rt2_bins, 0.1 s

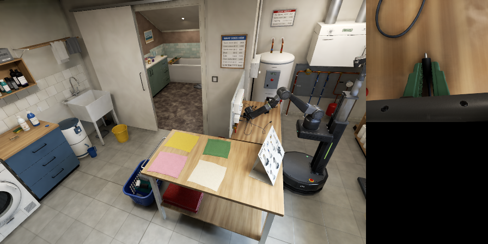R 694 56 16, 1 -55 -84, -100 -1 0, 13. Base. Camera 601 1948 1252, 37 -74 -56, -92 -39 -9

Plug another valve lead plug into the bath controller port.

0 128 128 134 128 128 128 255 128 128 128
